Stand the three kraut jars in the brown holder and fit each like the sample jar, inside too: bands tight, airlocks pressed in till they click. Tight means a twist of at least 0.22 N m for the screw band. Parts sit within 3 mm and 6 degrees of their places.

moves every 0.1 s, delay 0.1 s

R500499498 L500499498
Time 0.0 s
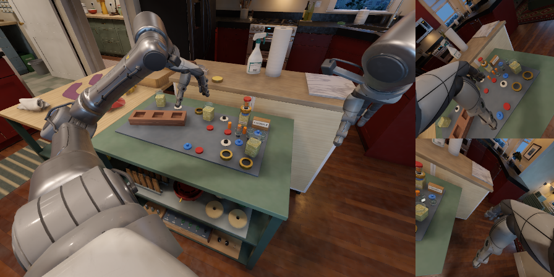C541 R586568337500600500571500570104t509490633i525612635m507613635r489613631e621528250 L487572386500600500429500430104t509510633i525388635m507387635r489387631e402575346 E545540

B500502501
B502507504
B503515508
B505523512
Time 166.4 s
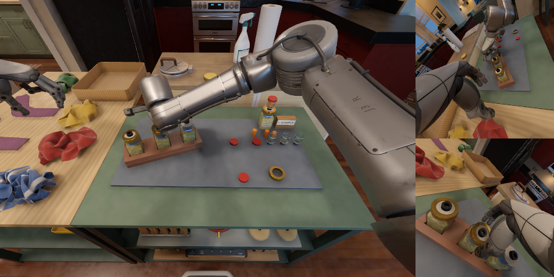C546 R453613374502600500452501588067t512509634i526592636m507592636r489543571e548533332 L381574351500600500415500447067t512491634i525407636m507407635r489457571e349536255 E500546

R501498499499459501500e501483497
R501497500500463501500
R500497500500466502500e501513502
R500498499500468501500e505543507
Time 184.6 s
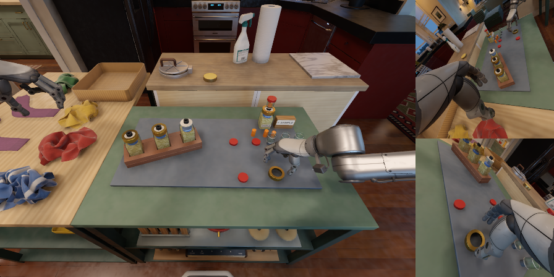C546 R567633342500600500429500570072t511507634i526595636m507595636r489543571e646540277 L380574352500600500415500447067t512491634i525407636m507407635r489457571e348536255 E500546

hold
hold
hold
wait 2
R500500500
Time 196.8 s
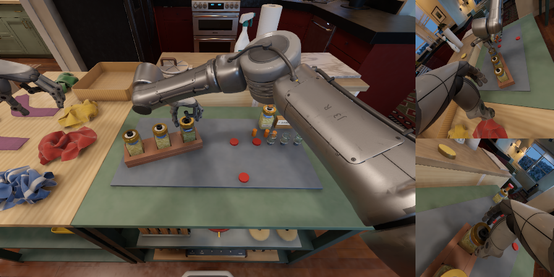C546 R479613383500600500583500556068t512508634i526593635m506593635r489543570e536534330 L381574351500600500415500447067t512491634i525407636m507407635r489457571e349536255 E500546

R502499499500450501500e544487506
R501499499500448501500
R500499499500447501500
R501499498499447501500e546497501
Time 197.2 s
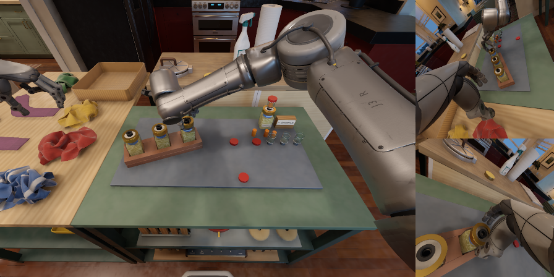C546 R479612383501600500526500597068t512509634i526593636m506593635r489543571e555530332 L381574351500600500415500447067t512491634i525407636m507407635r489457571e349536255 E500546

R501499498499447501500
R501498499500448501500e536500498
R501499499500451502500
R501499499499457502500e511491497
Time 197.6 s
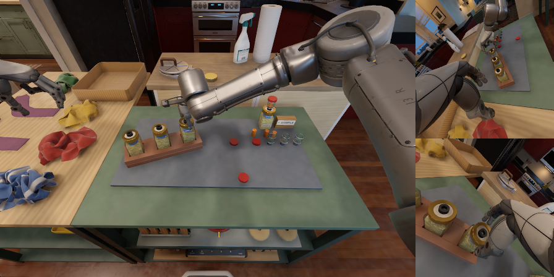C546 R479613383502600500452501588068t512509634i526593636m506593635r489543571e570528331 L381574351500600500415500447067t512491634i525407636m507407635r489457571e348536255 E500546

R501500499499461502500e492477495
R501498500500466501500e483475495
R500496501501471501500e495501501
R500497499500474501500e510534508
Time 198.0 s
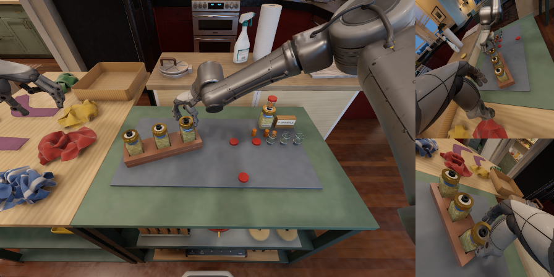C546 R479613383501600500414501550068t512509634i526593636m506593635r489543571e568521330 L381574351500600500415500447067t512491634i525407636m507407635r489457571e348536255 E500546

R501500498499474501500e518556509
R502500499499467500500e507568509
R502499499500457500500
R501499497500450500500
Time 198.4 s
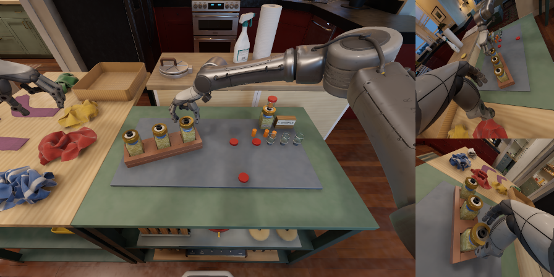C546 R478612383500600500401500516068t512509634i526593636m506592635r489543571e573539332 L381574351500600500415500447067t512491634i525407636m507407635r489457571e348536255 E500546

R500499497500448500500
R500500498499452499500
R501500498499459499500t500499500
R501500496499473499500t500503500i500496500m500496500
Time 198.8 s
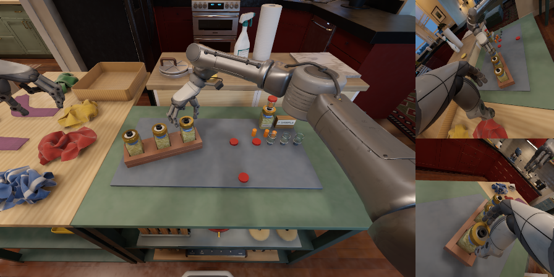C546 R478612383499600500419499442068t512509634i526593636m506592635r489543571e548553333 L381574351500600500415500447067t512491634i525407636m507407635r489457571e348536254 E500546

R502500496500488498500t501506500i500493500m500493500
Rt502510500i500490500m500490500
Rt502511500i500490500m500489500
Rt500498500i500489500m500489500
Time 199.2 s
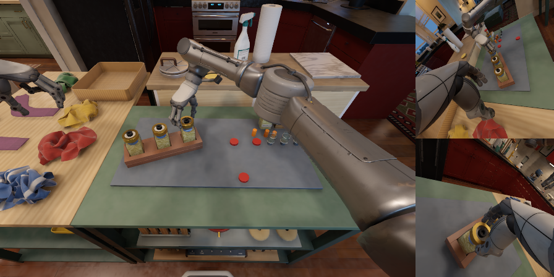C546 R479612383499600500430499429056t513514634i526586636m506586635r489543571e542553332 L381574351500600500415500447067t512491634i525407636m507407635r489457571e349536255 E500546

Rt500503499i500498499m500499499
R502500498500508499500t501512498i499497499m500497498r500501497e510500501
R503500499500522500500t502522497i499496499m500496498r500500497
R503499499500536500500t501520497i499493499m500493498r500500497e556495505
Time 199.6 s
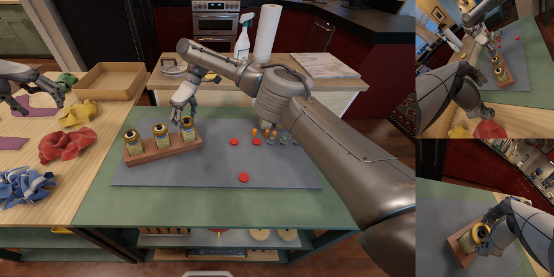C546 R479613383501600500427500432052t513514634i526583635m506582635r489543571e544553332 L381574351500600500415500447067t512491634i525407636m507407635r489457571e349536255 E500546

R502499499501546501500t501520497i499490499m500491498r500500497
R501499498501549501500t501519497i499489499m500490498r500500497
R501499498501549501500t501519497r500500497e541472496
R501499499500545501500t501519497r500501497e520458496
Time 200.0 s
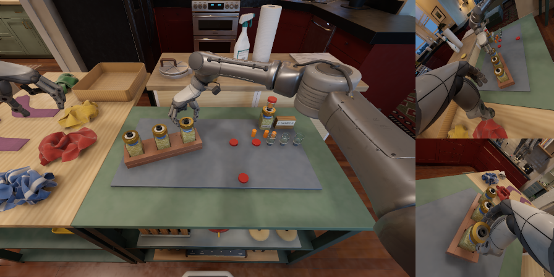C546 R478614383502600500400502493050t513517634i526583635m507583635r489544566e571546333 L381575351500600500415500447067t512491634i525407636m507407635r489457571e348536254 E500546

R501499498500538502500t501520497r500501497
R501499498501533501500t501520497r500501497e494458495
R502499498501531501500t501520497r500501497e489464495
R501500498500533500500t501520497
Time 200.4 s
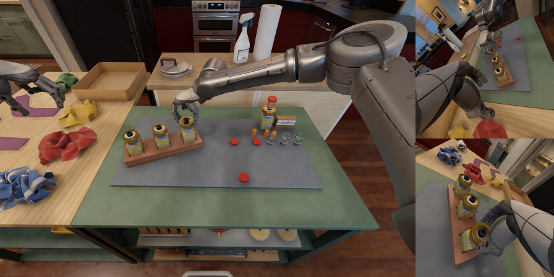C546 R479613383501600499409501541050t513516634i526583636m507582635r489545563e572531331 L381574351500600500415500447067t512491634i525407636m507407635r489457571e348536255 E500546

R501500498500536500500t502520497r500501499
R501499498501540501500t502520497r500501499
R501500498501546501500t502520497
R501500499501551500500t502520497e471507504
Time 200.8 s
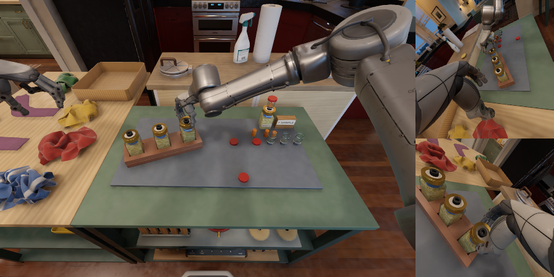C546 R479613383500600499448500585050t513517634i526583636m507582635r489546560e570531331 L381574351500600500415500447067t512491634i525407636m507407635r489457571e348536255 E500546

R501499499500552499500t502520497
R501499499500552499500t502520497
R501500499500553499500t502520497e449506500
R501499499500553498500t502520497
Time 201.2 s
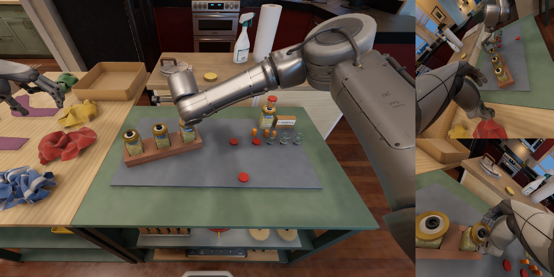C546 R479613384498600500520501598050t513516634i526583636m507582635r489546560e554532333 L381574351500600500415500447067t512491634i525407636m507407635r489457571e349536255 E500546

R501499498500553498500t502520497
R501500498500551498500t502520497e449517492
R501500497500544499500t502520497
R501499497500534499500t501513499i499494499m500494499
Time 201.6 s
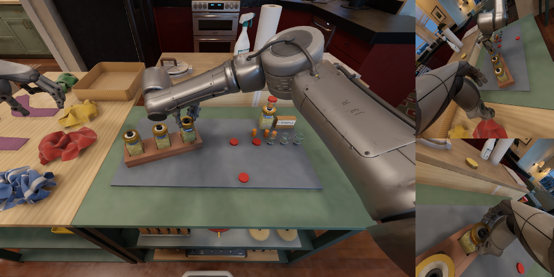C546 R479613384499600500576501565050t513516634i526583636m507582635r489546560e539536331 L381574351500600500415500447067t512491634i525407636m507407635r489457571e349536255 E500546

R502499498499518499500t500503500i500499500m500499500
R502498498499506499500t500499500i500501500m500501500
hold
Ri500501500m500501500
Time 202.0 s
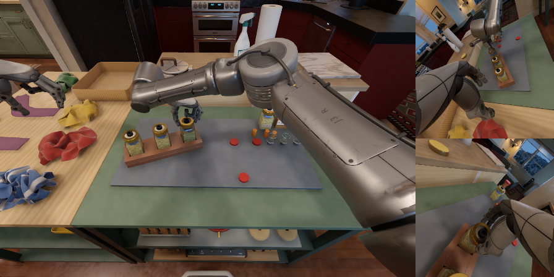C546 R480613383500600500592500538054t513514634i526584636m507583635r489546560e531540329 L381574351500600500415500447067t512491634i525407636m507407635r489457571e349536255 E500546

R501499499t500500499i500501500m500501500
Rt500497500i500504500m500504500
Rt499494500i500508500m500508500r500498504
Rt499494500i500508500m500508500r500499506
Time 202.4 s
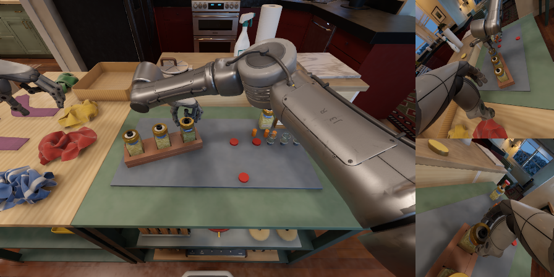C546 R479613383500600500592500539058t512512634i526586636m507586635r489546560e531540329 L381574351500600500415500447067t512491634i525407636m507407635r489457571e349536255 E500546

Rt500498500r500499506
R501499498500496500500i499501500r500499506
R501499499500484500500r500499505
R501499499500470500500t500501500e523489505
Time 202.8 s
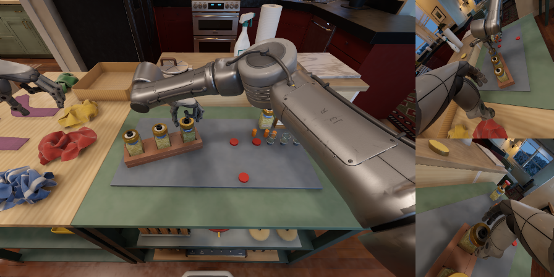C546 R479613383500600500590500543068t512508634i526593636m507592635r489544568e533539330 L381574351500600500415500447067t512491634i525407636m507407635r489457571e349536255 E500546

R502499499500458501500r500500502
R501498499500451501500e543485506
R501499499500448501500
R501499499500447501500e547493503
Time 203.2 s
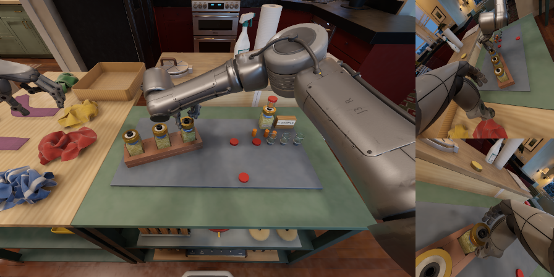C546 R479613383501600500548500587068t512509634i525592636m507592635r489544571e550532332 L381574351500600500415500447067t512491634i525407636m507407635r489457571e349536255 E500546

R501500499500447501500
R501499498500447501500e544501500
R501499498499448502500
R501499498499449502500e529497497
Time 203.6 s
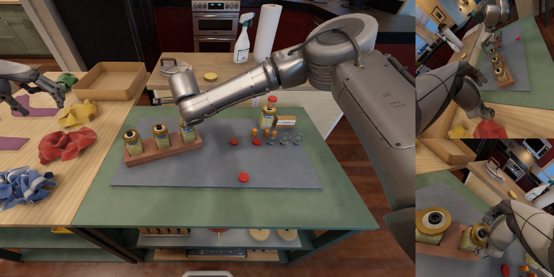C546 R479613383502600500474500597068t512509634i525592636m507592635r489544571e568531332 L381574351500600500415500447067t512491634i525407636m507407635r489457571e348536255 E500546

R501499499499454502500
R500498499499458501500e498478495
R501498499500463501500
R500497501501469502500
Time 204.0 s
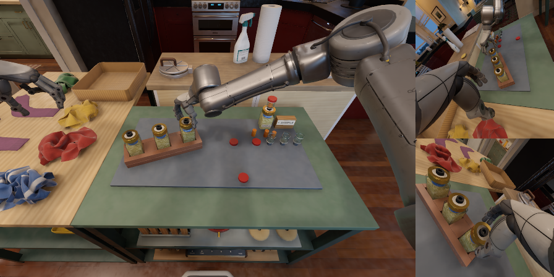C546 R479613383502600499421502561068t512509634i525592636m507592635r489544571e569524330 L381574351500600500415500447067t512491634i525407636m507407635r489457571e348536255 E500546

R500497500500473502500e503521505
R500498499500473501500e513548508
R502500498500467500500e511568508
R502500499500459499500e491568507
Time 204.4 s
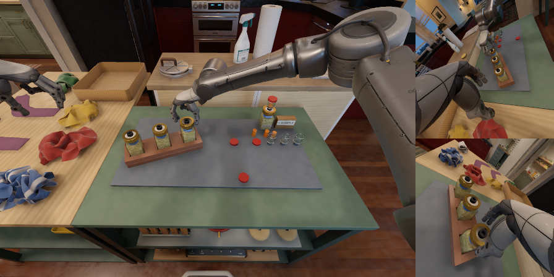C546 R478613383500600501403500524067t512509634i525592636m507592635r489544571e573539332 L381574351500600500415500447067t512491634i525407636m507407635r489457571e348536255 E500546

R502499498499452499500
R501499497499448499500
R500500497499451500500
R501500497499458499500
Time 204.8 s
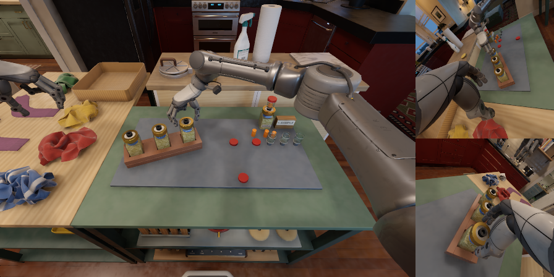C546 R478613383500600501410500456067t512509634i525592636m507593635r489544571e556554333 L381575351500600500415500447067t512491634i525407636m507407635r489457571e348536254 E500546

R502500497499471499500t501504500i500498500m500496500
R502500496500486498500t501507500i500494500m500493500
Rt502510500i500491500m500490500
Rt502510500i500490500m500490500
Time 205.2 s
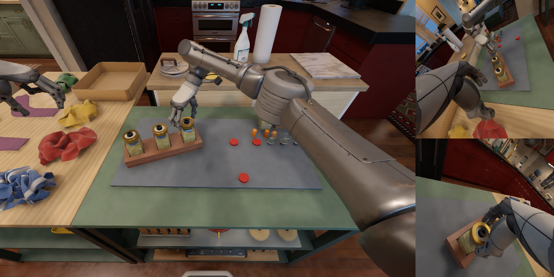C546 R479614383499600500430499428058t513513634i525588636m507587635r489544571e542554332 L381575351500600500415500447067t512491634i525407636m507407635r489457571e349536254 E500546

R502499498t500499500i500489500m500489500
Rt500502499i500498499m500498499
R502499498500508500500t501511499i500497499m500497498r500500498
R503500499500521500500t502521498i499496499m500496498r500500497e534501506
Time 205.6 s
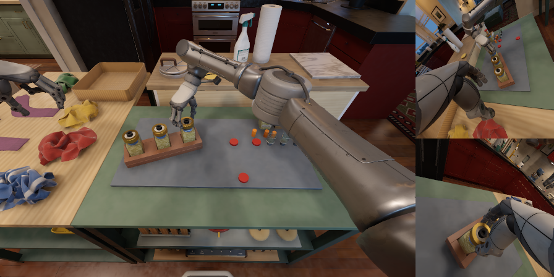C546 R478614383500600500429500429053t512513634i526582636m507582636r489544571e544554332 L381575351500600500415500447067t512491634i525407636m507407635r489457571e349536255 E500546

R503499499500534500500t502521497i499493499m500493498r500500497
R502499499500545500500t502521497i499490499m500491498r500500497
R502499498501550501500t501520497m500489498r500500497e557483499
R501499498501552501500t501519497r500500497
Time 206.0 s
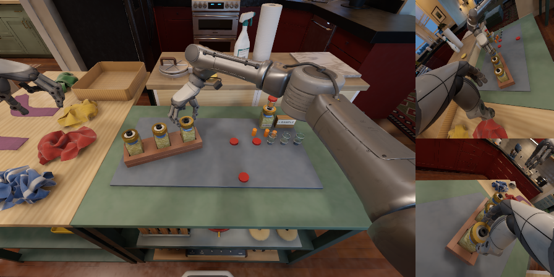C546 R478613383502600500403502474050t513517634i526583636m507583635r489544567e567549333 L381574351500600500415500447067t512491634i525407636m507407635r489457571e348536254 E500546

R500499498501547502500t501519497r500501497e523452495
R500499498501538502500t501520497r500501497e500440494
R501499498501531501500t502520497m499491498r500501497e484441493
R502499499500529501500t502520497r500501497
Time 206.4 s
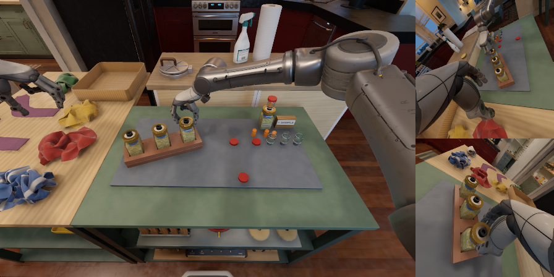C546 R478614383501600500406501535050t513516634i526583636m507582635r489545563e570527331 L381574351500600500415500447067t512491634i525407636m507407635r489457571e348536255 E500546

R502499498500530501500t502520497
R502500497500533501500t502520497r500501499
R502500498501536501500t502520496r500501499
R501500499501542500500t502520496e490514504
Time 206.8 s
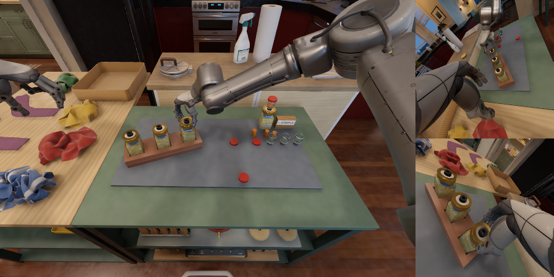C546 R479614383500600499432501573050t513516634i526583636m506582635r489546561e571527331 L381574351500600500415500447067t512491634i525407636m507407635r489457571e348536255 E500546

R500500499500548500500t502520497
R500499499500552500500t502520497e463503503
R501499499500553499500t502520497
R501499499500552499500t502520497
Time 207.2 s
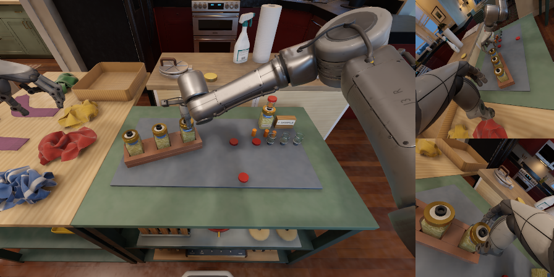C546 R479613384499600499494501600050t513516634i526583636m506582635r489547560e559529332 L381574351500600500415500447067t512491634i525407636m507407635r489457571e348536255 E500546

R501499498500553498500t502520497e447509498
R501499498500553498500t502520497
R501499498500552498500t502520497e446515493
R501500497500547499500t502520497
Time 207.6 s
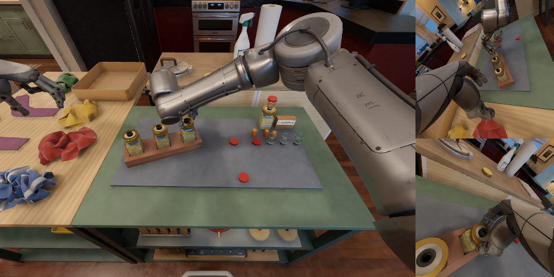C546 R479614384499600500565501576050t513516634i526583636m506582635r489547560e540533331 L381574351500600500415500447067t512491634i525407636m507407635r489457571e349536255 E500546

R501500497500539499500t501517498i499492499m500492498
R502499498500524499500t500507499i499496499m500497499
R501498498500510499500t500499500i500501500m500501500
hold
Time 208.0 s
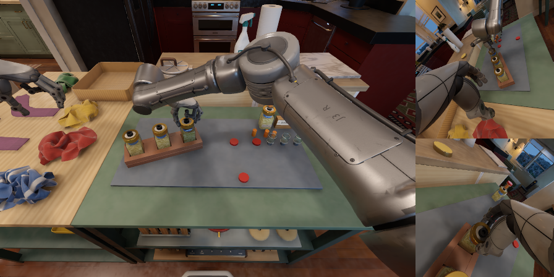C546 R480614383499600501592500539051t513515634i526583636m506582635r489547560e530538329 L381574351500600500415500447067t512491634i525407636m507407635r489457571e349536255 E500546

Ri500501500m500501500
Rt500500499i500501500m500501500
Rt500499500i500502500m500502500
Rt499495500i500507500m500507500r500499502
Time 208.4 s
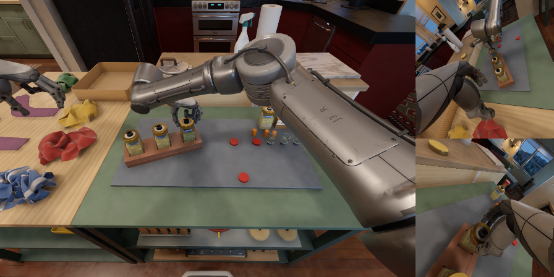C546 R479614383500600501592500538055t513513633i526585636m506584636r489547560e530538329 L381574351500600500415500447067t512491634i525407636m507407635r489457571e349536255 E500546

R502499499t499493500i500508500m500509500r500498506
Rt499496500r501497507
R501499499500498500500t500499500r500498507
R501499499500488500500r500499505
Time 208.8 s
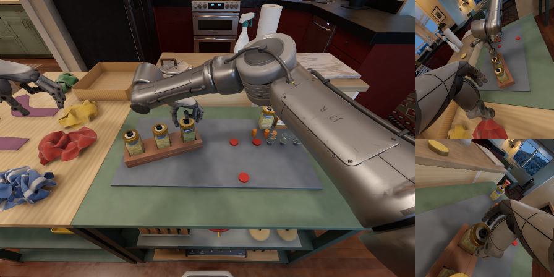C546 R479613383500600500592500539069t512508634i526592636m506593636r489544566e530538329 L381574351500600500415500447067t512491634i525407636m507407635r489457571e349536255 E500546

R501499499500474500500t500501500r500500504e518489504
R501499499500461500500t500501500m501500500
R502498499500453500500
R501499499499449501500e545486505
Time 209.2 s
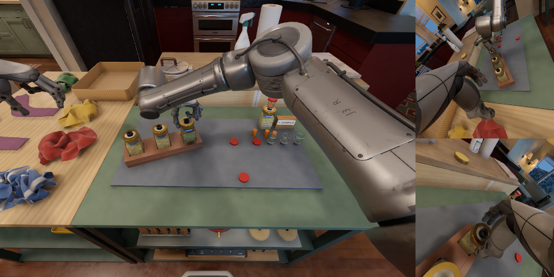C546 R479613383501600500568499573068t512509634i526593636m507593635r489543571e542532331 L381574351500600500415500447067t512491634i525407636m507407635r489457571e349536255 E500546

R501500499499447501500
R501499498500447501500
R501499498500447501500e547500501
R501499499499447502500
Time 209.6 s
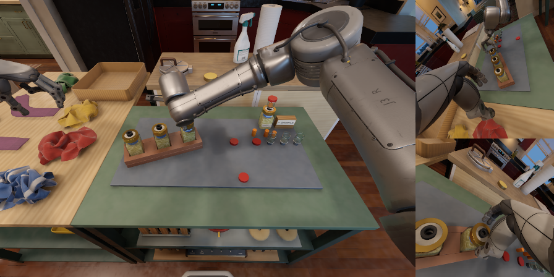C546 R479613383501600500499500600068t512509634i526593636m507593635r489543571e561528332 L381574351500600500415500447067t512491634i525407636m507407635r489457571e348536255 E500546

R501499499499448502500e531499498
R501500498500453502500
R501499498499458501500e501483496
R501499498499462501500e482470494
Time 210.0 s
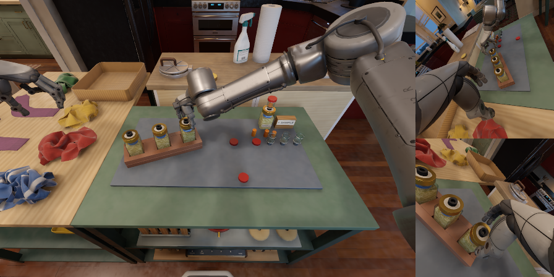C546 R478614383501600500439501580068t512509634i526593636m507593635r489543571e570527331 L381574351500600500415500447067t512491634i525407636m507407635r489457571e348536255 E500546

R500496501500468502500e482480496
R500496502501474502500e501514504
R500499498500476501500e518544509
R502500498500475500500e519559510
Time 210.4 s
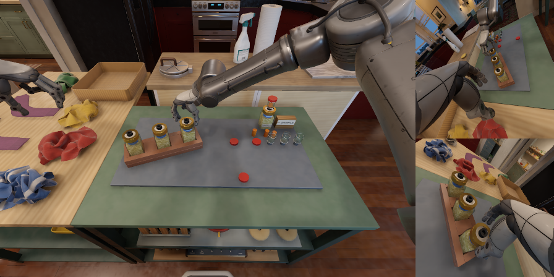C546 R479613383500600500408500539068t512509634i526593636m507593635r489543571e570527331 L381574351500600500415500447067t512491634i525407636m507407635r489457571e349536255 E500546

R503499499500467499500e507566508
R502499499500457499500
R501500498499450500500
R500499498499448500500
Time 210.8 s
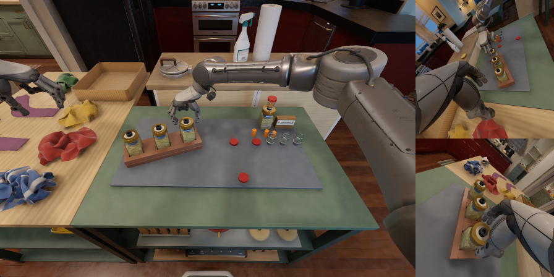C546 R478613383500600501401501487068t512509634i526593636m507593635r489543571e566549333 L381574351500600500415500447067t512491634i525407636m507407635r489457571e348536254 E500546

R500499498499453500500
R501500497499461499500t500502500m500499500
R502500496500476498500t501505500i500496500m500495500
R502500496500490498500t501508501i500493500m500492500
